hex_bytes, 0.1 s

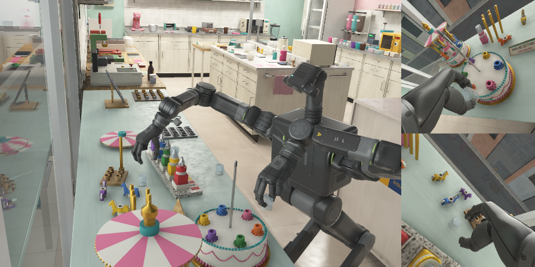R -181 621 1369, 1 100 1, -86 1 -51, 47, tips 15 16 124, 23 78 126, 6 78 125, -10 41 65, -22 39 59. L 223 560 980, 0 100 0, 78 0 62, 26, tips 15 -26 124, 23 -67 125, 6 -68 125, -10 -43 56, -22 -41 51. Base. Camera 724, 2 35 94, 100 -5 0

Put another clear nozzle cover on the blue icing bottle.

80C8698937FB7FE72D81D8008008008008008008008008008008008008008008008017FA802800800800E32800800800800800800800800800800800800800800800800800800
